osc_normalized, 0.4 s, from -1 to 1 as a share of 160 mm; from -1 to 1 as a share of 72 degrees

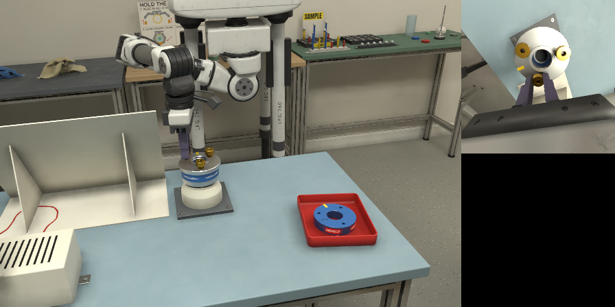R 633 -190 140, -1 0 -100, 99 -10 -1, 20. Base. Camera 1557 -156 588, -89 7 -45, 10 99 -4

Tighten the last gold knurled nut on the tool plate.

[-0.002, -0.001, -0.001, -0.002, 0.000, -0.311, 0.43, 0.000, 0.000, 0.000]
